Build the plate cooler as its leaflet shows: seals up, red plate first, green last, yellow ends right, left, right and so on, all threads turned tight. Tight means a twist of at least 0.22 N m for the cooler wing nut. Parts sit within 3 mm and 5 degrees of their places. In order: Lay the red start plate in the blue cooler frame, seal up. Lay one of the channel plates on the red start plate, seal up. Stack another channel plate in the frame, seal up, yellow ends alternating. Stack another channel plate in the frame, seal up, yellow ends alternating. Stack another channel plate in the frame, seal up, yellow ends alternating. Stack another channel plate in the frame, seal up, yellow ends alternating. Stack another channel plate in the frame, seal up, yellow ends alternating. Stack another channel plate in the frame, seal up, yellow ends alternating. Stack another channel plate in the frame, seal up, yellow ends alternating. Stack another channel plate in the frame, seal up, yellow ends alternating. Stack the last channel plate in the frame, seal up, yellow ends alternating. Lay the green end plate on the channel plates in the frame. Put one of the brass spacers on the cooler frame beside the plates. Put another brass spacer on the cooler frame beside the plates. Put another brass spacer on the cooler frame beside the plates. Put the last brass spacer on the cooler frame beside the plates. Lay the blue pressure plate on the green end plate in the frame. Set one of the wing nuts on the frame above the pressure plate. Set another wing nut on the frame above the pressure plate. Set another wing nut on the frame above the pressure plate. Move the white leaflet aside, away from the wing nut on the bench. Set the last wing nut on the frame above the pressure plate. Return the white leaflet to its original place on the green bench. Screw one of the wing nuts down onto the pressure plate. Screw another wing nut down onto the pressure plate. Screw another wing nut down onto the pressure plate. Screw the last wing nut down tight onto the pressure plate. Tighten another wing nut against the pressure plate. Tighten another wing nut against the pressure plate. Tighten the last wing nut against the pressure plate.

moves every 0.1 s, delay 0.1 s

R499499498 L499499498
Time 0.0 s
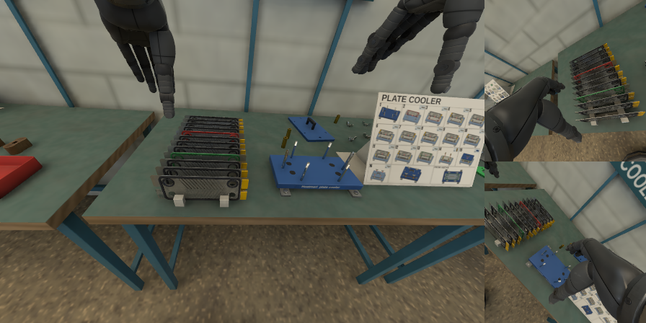C539 R556510318500600500467500594096t515488623i521606624m504606625r487607622l472604602e614506254 L468527322500600500533500406096t515512623i521394624m504394625r487393622l472396602e415504255 E480527

R500496498 L500496498
R500490497501500500500e501492496 L500490497501500500500e501501506
R500483496e502482493 L500482496e502499508
R500477495e502474491 L500477496e503493506
R500474496e500471492 L500474497e506489504
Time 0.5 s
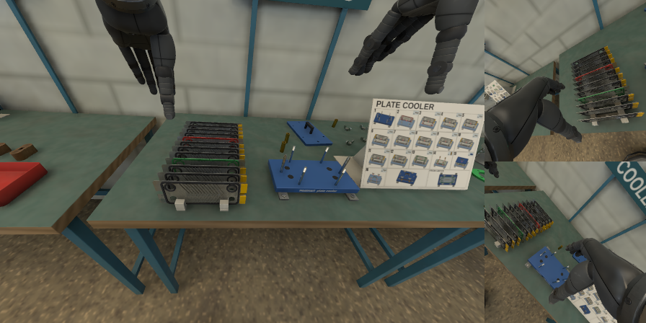C538 R555510320500600501467499594096t515488623i521606624m504606625r487607622l472604602e613507256 L467526324500600501533501406096t515512623i521394624m504394625r487393622l472396602e414509259 E480527

R499472498e498470493 L499472498e508488503
R499474499e498472494 L499474499e507487502
R499476500e500474494 L499477500e506486501
R499478500e501475495 L499479500e505486500
R499479499e501475495 L499480499e505486500
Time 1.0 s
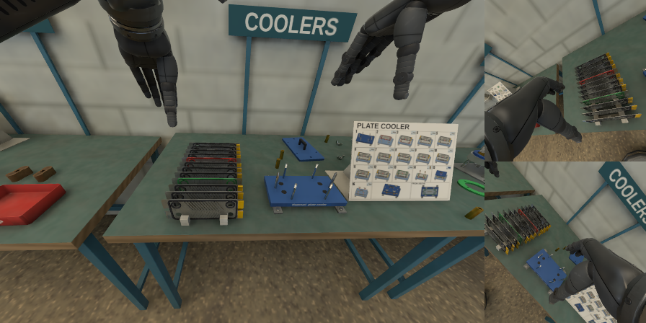C534 R552511328500600500466499594096t515488623i521606624m504606625r487607622l472604602e610507261 L463528332500600501534501406096t515512623i521394624m504394625r487393622l472396602e414517268 E480527

R499479499e501476495 L499480499e505486500
R498478500e500475496 L499478500e506485500
R498478500e500475496 L499478500e506485501
R499479500e500476496 L499480500e505486501
R499480500e500477497 L499481500e505488502
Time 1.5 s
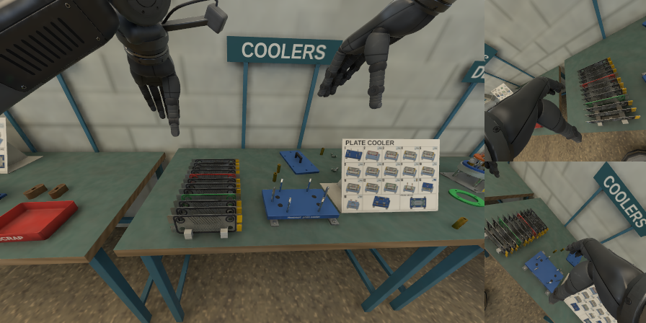C531 R549514335500600500466499594096t515488623i521606624m504606625r487607622l472604602e607506266 L461530339500600501534501406096t515512623i521394624m504394625r487393622l472396602e414523275 E480527

R499480501e500477498 L498481500e506489503
R498482501500500500500e501478498 L498483500e505491504
R498488500e502482499 L498489500e504496505
R498495500 L499496500499500500500e504503505
Le504505504
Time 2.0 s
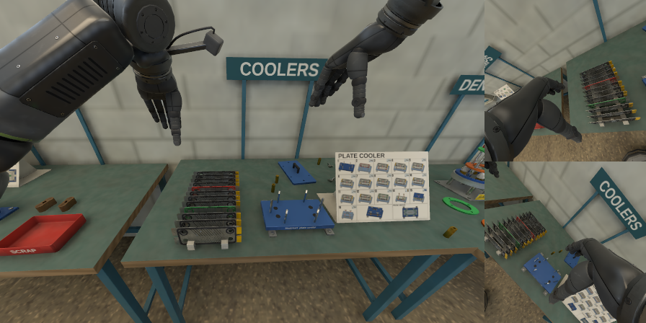C529 R547518341500600500466499594096t515488623i521606624m504606625r487607622l472604602e605506269 L459535344500600500534500406096t515512623i521394624m504394625r487393622l472396602e415531281 E480527

hold
R499497499500500500500 L499497499
R499497498
hold
B501496499
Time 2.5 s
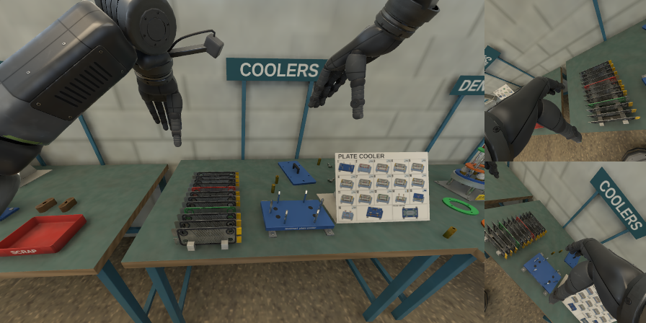C529 R547518341500600500466500594096t515488623i521606624m504606625r487607622l472604602e605505269 L459534344500600500534500406096t515512623i521394624m504394625r487393622l472396602e415531281 E480527

B504487496
B507477493
B509468490
B512460488
B514454486
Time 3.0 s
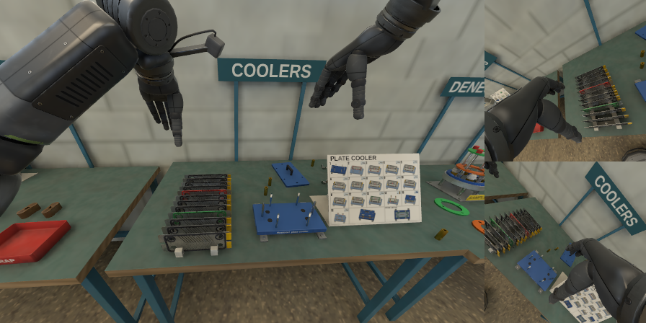C529 R548517341500600500466500594096t515488623i521606624m504606625r487607622l472604602e605506269 L459534345500600500534500406096t515512623i521394624m504394625r487393622l472396602e415531280 E480527

B515449484
B515445483
B515445483
B516445483
B515447483
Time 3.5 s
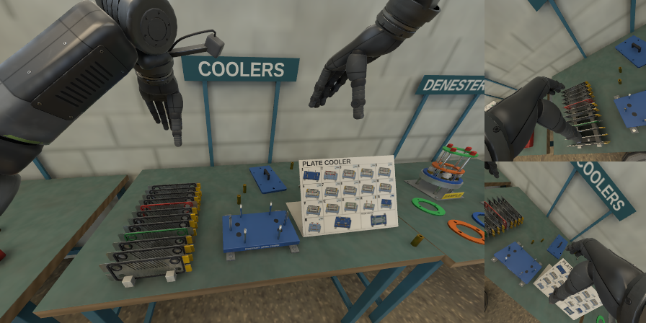C529 R548518341499600500466500594096t515488623i521606624m504606625r487607622l472604602e603506268 L459534344500600500534500406096t515512623i521394624m504394625r487393622l472396602e413531279 E480527

B514451485
B512458487
B510466490
B508474492
B505483495
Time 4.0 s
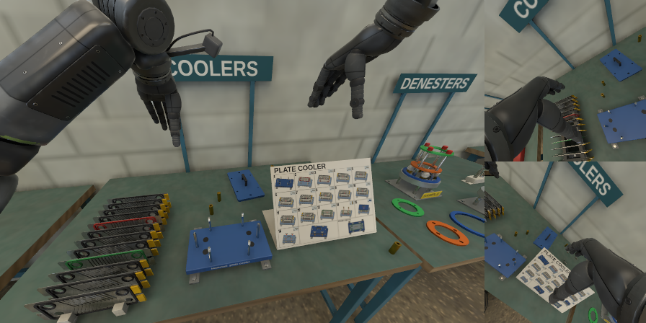C529 R547518340499600500466500594096t515488623i521606624m504606625r487607622l472604602e602505267 L458534344500600499534500406096t515512623i521394624m504394625r487393622l472396602e412531279 E480527

B502493497
hold
hold
hold
hold
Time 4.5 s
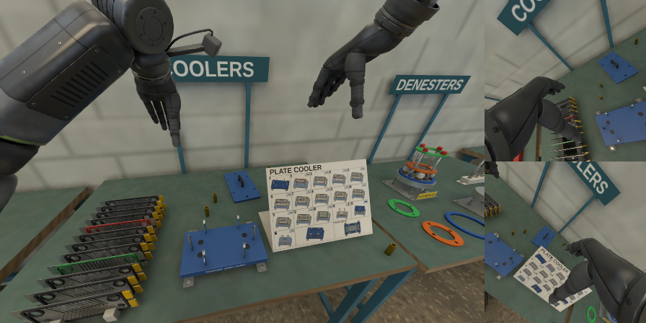C529 R547517340500600500466500594096t515488623i521606624m504606625r487607622l472604602e606505269 L458534344500600500534500406096t515512623i521394624m504394625r487393622l472396602e416531282 E480527

hold
hold
hold
hold
hold
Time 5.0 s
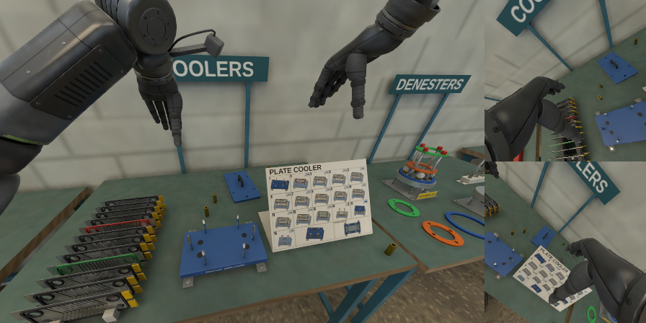C529 R547518340499600500466500594096t515488623i521606624m504606625r487607622l472604602e605506269 L459534344500600500534500406096t515512623i521394624m504394625r487393622l472396602e415531281 E480527

hold
hold
Li501500500r500507501l500501501
Li502500500m501500500r500533498l502518507
Lm502500500r502562474l505549500
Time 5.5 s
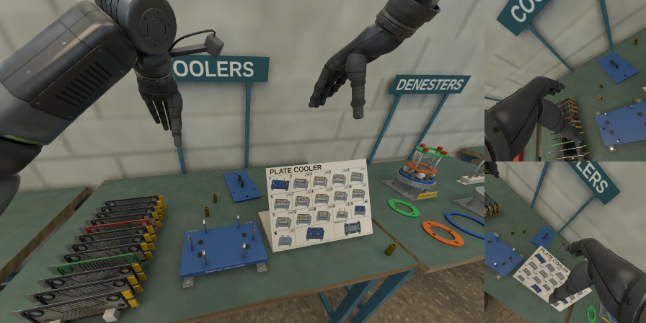C529 R548518341500600500466500594096t515488623i521606624m504606625r487607622l472604602e605506269 L459534344500600500534500406096t515512623i522395624m504394625r488397622l472397603e415531281 E480527

Li502500500r502556453l507563474
Lr503532452l505544454
Ll503517458
Lr500501490
Ll501500496
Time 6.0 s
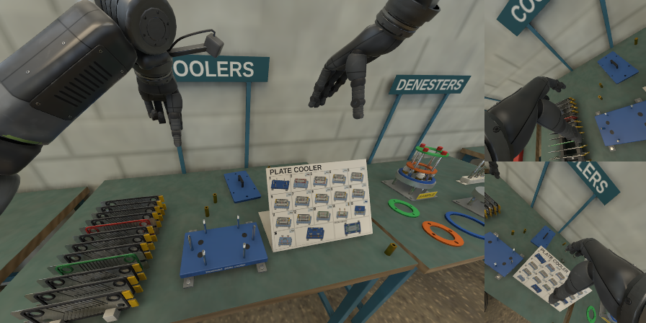C529 R547517340500600500466500594096t515488623i521606624m504606625r487607622l472604602e605505269 L459534344500600500534500406096t515512623i524395624m506394625r490461571l478461563e416531281 E480527

Rt500499500i500501500 Lr501500498l501500498
Rt500494498i500507497m500504498r500502499 Lr500500498
Rt500486492i500514492m500512493r500508496l500504497 Lr500500498
Rt502480487i500522485m500517488r500516490l499511492 Lr500500498
Rt501482486m500516488r500518487l499515488
Rt499489491i500512489r500512490l498516486
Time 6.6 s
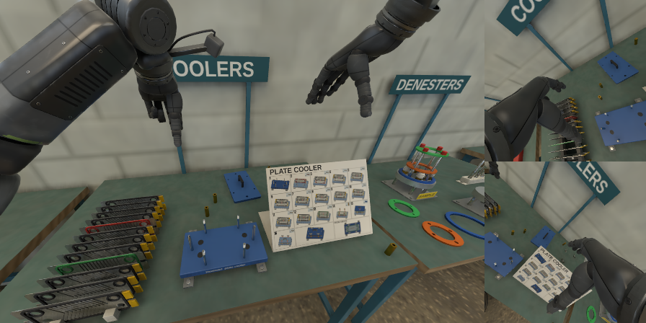C529 R547517340500600500466500594096t516469612i521624613m504622615r487621613l471613596e605505269 L459534344500600500534500406096t515512623i524395624m506394625r490461567l479461560e416531281 E480527

Rt499495496i500505494m500508494r500507494 Lr500499499
Rt499498498m500505496r500506495
Rl499504495
E506507
Rt500500499 E526528
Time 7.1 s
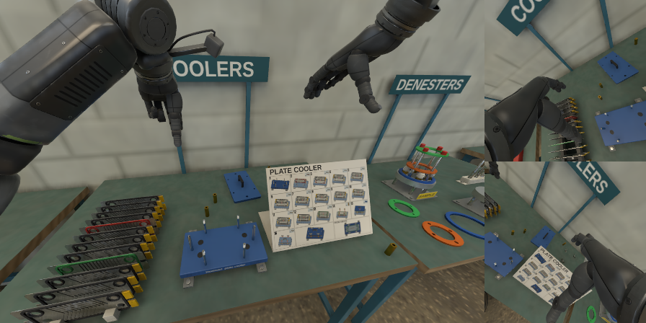C529 R548517340500600500466500594096t515464607i521629607m504630608r487630605l470623586e605505269 L459534344500600500534500406096t515512623i524395624m506394625r490460567l479461560e416531282 E480527

E551554
E566571
E562567
hold
hold
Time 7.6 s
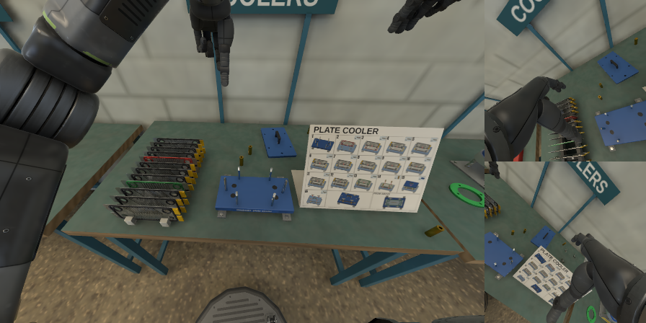C547 R577511324500600500494500600096t515464606i521629607m504630608r487631604l470624585e613499239 L493528353500600500506500400096t515512623i524395624m506394625r490460567l479461560e434524305 E496545

hold
hold
hold
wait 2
L493505501t500496501i500507501m500504500e491500499
L486512504501501500500t500491501i500512501m500509500e480500498
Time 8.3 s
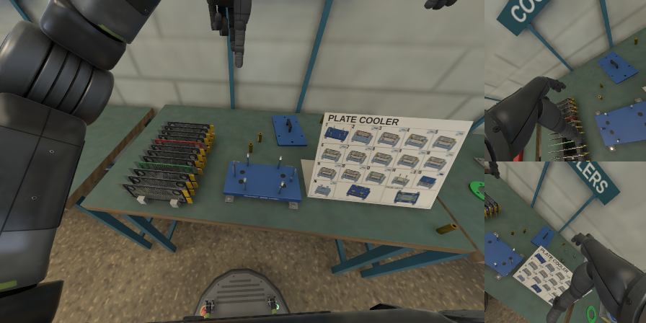C548 R579510323500600500496500600096t515464606i521629607m504630608r487631604l470624585e613498237 L496527353500600500504500400096t515512623i524395624m506394625r490460567l479461560e436524306 E497546

L475522507501502500500t500489501i500514501m500512500e465504496
L466531510501502500500t500487500i500512500m500512500e457507494
L460537512501502499500t500488500i500511500m500512500e454517494
L459539512502503499500t500487500i500511500m500512500e456525494
L460539512502503500500t500486500i500511500m500512500
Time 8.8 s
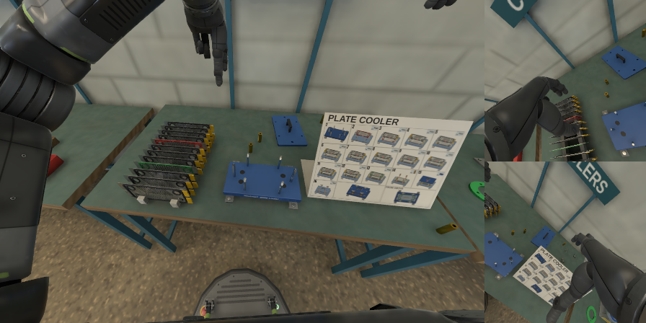C548 R579510323500600500496500600096t515464606i521629607m504630608r487631604l470624585e613498237 L483541358500600502501502400070t515496624i524413626m506409625r490460567l479461560e417527304 E497546

L461539512502502500500t500488500i500512500m500512500
L460539512502502500500t500490500i500512500m500512500
L459538512502503500500t500491500i500513500m500512500
L459538513502503500500t500491500i500513500m500512500
L459539513501502500500t500490500i500506500m500512500
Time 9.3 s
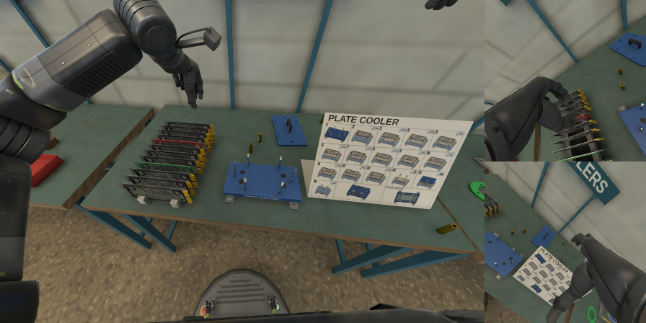C548 R580510323500600500496500600096t515464606i521629607m504630608r487631604l470624585e613498237 L460564366500600506495506400031t515478624i524434626m506430625r490460567l479461560e394546297 E497546

L460539512501502500500t500490500i500505500m500505500
L461538512502503500500t500496500m500505500
L461538512502503499500t500496500
L460538512502502499500t500499499i500502499m500502499
L461538512502502500500t500492498i499504498m500504498r500500498l500499499
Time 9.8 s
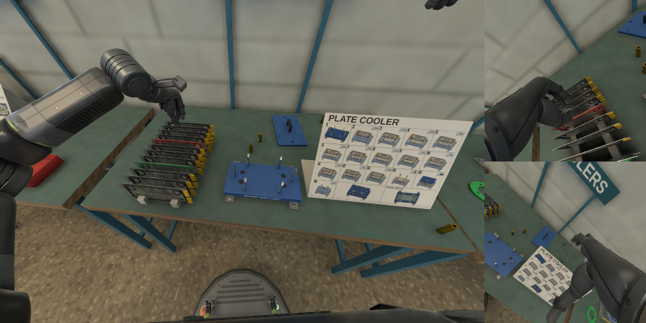C548 R580510323500600500496500600096t515464606i521629607m504630608r487631604l470624585e613498237 L441583372501600508491508401014t515469624i524440626m506440626r490460567l479461560e385557289 E497546

L464535511502502500500t500499500i500501500m500501500r500500499l500499500
L473526509502502500500t500495499i499502499m500503499r500500499l500500499
L483516505t501493498i499503499m500504499r500500497l500500497
L492507502t500501501i500498501m500499501r500500501l500500501
Li501497501l500500501
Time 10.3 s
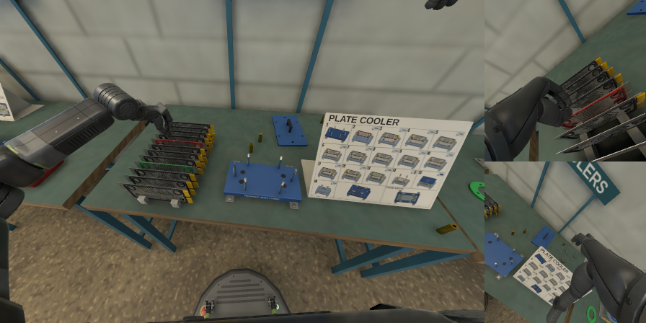C548 R580510323500600500496500600096t515464606i521629607m504630608r487631604l470624585e614498237 L425599378501599511488511401003t516462623i523444624m506444624r490460565l479461558e380564283 E497546

Lr500500502
hold
hold
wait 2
L500498499
hold
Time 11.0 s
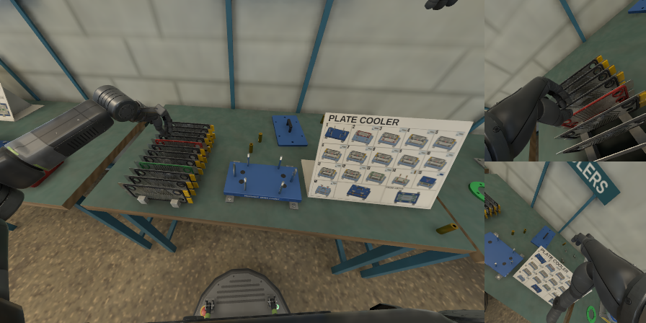C548 R580510323500600500496500600096t515464606i521629607m504630608r487631604l470624585e614498237 L424600378501599511488511401009t515465625i524441625m506441626r490460566l479461559e379565283 E497546

hold
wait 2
R501500499500501502500
R502501499500503504500
R503502499501505507500
R504502500501506510500
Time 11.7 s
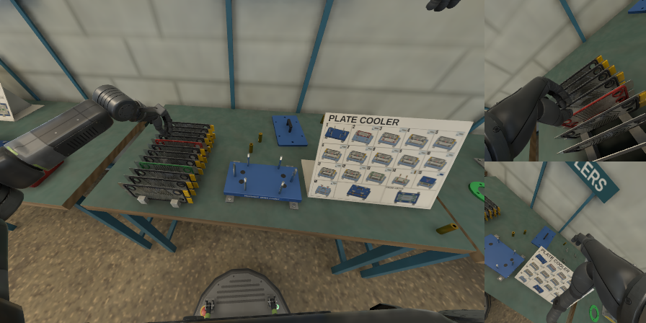C548 R580511323496600500499500600096t515464606i521629607m504630608r487631604l470624585e614499237 L424600378501599511488511401009t515465625i524441625m506441626r490460566l479461559e379564282 E497546

R504503500501508513500e507509494
R505504500500510516500e508510492
R505505500500512519500e511514492
R505506501499513522500e513517493
R505508502498514525500e514521493
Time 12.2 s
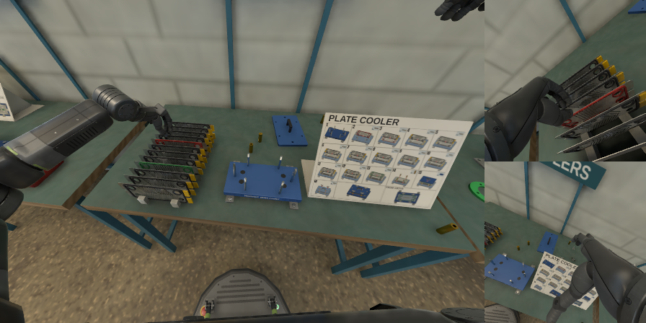C548 R581513323468594505517501598096t515464606i521629607m504630608r487631604l470624585e619505234 L424600378501599511488511401009t515465625i524441625m506441626r490460566l479461559e379564283 E497546

R504507503498515528500e514523493 L500499500
R503507504497516531500e515526494
R501508505494516534500e515528496
R500508507492515536500e514529499
R497508509491514538500e514533501
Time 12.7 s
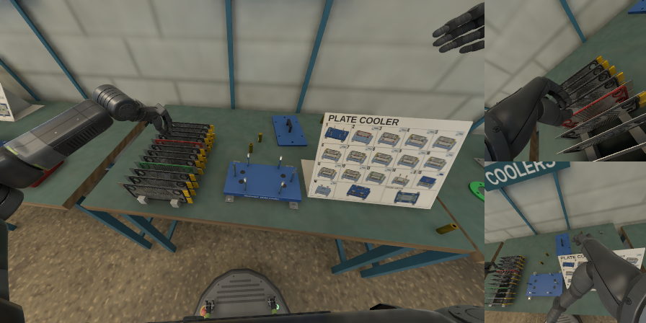C548 R581516326424563515538524589096t515464606i521629607m504630608r487631604l470624585e626518230 L424599378501599511488511401009t515465625i524441625m506441626r490460566l479461559e379564283 E497546

R494507510489514540500
R491507511485512541500
R488507512482510543500
R484507512480508543500e508537512
R480506513477506543500e506538518
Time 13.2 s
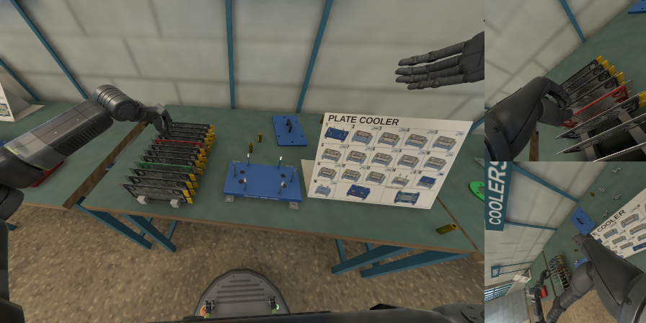C548 R576518333404493528514574566096t515464606i521629607m504630608r487631604l470624585e634540234 L424600378501599511488511401009t515465625i524441625m506441626r490460566l479461559e379564283 E497546

R475506514474503543500e504535523
R471506514471499542500e500532525
R467506513468496541500e498529528
R463508513463494540500e496527530
R460510514458491539500e493521533
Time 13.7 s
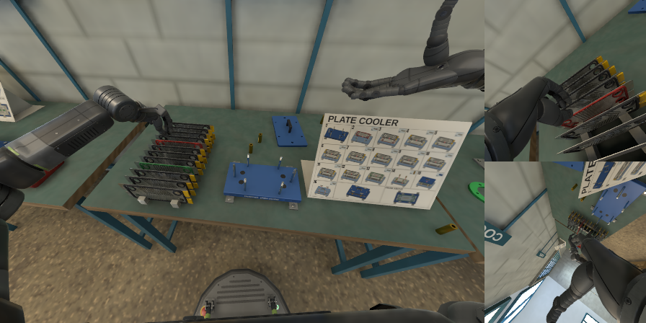C548 R563521341426449544454586523096t515464606i521629607m504630608r487631604l470624585e634555245 L424600378501599511488511401009t515465625i524441625m506441626r490460566l479461559e379565283 E497546

R457513513454488537500e490517536
R454514512452486534500e488512536
R450516509450484530500e488508534
R448516505450483525500e485504536
R445517501450483521500e484501535
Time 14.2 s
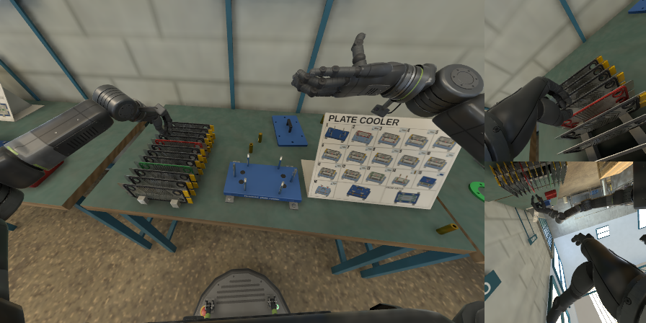C548 R539528349444460573417528451096t515464606i521629607m504630608r487631604l470624585e629563263 L424600378501599511488511401009t515465625i524441625m506441626r490460566l479461559e379564282 E497546

R445518497451484517500e483496533
R446517492453484513500e482493531
R449518489454485509500e482490529
R452519487456486506500e482488527
R456519486458488503500e483486524
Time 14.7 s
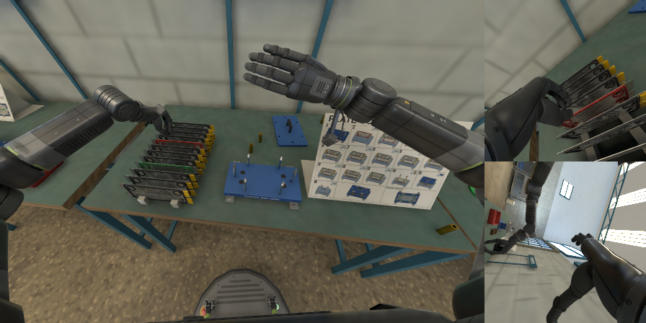C548 R507542346425515565438448441096t515464606i521629607m504630608r487631604l470624585e618559284 L424600378501599511488511401009t515465625i524441625m506441626r490460566l479461559e379564282 E497546

R461518485461490501500e482484522
R465518485464492499500e483484519
R470517486467494498500e483484517
R475516487470495497500
R480516488474497497500
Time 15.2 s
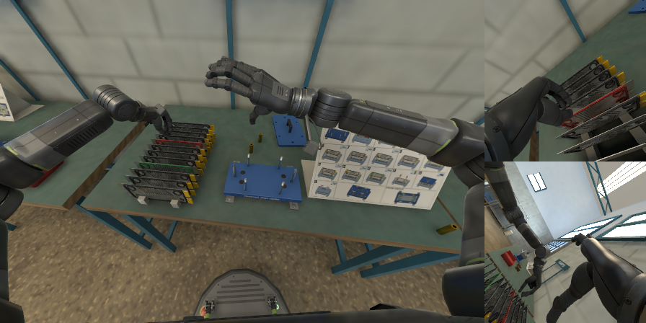C548 R490552338419546535444421475096t515464606i521629607m504630608r487631604l470624585e611552292 L424600378501599511488511401009t515465625i524441625m506441626r490460566l479461559e379564282 E497546

R484513490478498497500
R487512491481499497500
R490509494484500496500
R493507495489500497500
R496505496493500498500
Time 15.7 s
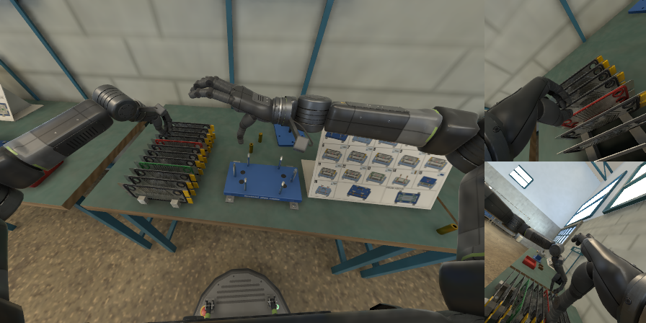C548 R482559333421560513440420503096t515464606i521629607m504630608r487631604l470624585e605546297 L424600378501599511488511401009t515465625i524441625m506441626r490460566l479461559e379564282 E497546

R498503497496500499500
R500500498
hold
R501499499500500500500
R501499499
R501499500t500503502i500498502m500497502r500497503l501497504
R502502504t500508507i500492507m500492507r500491507l502492508
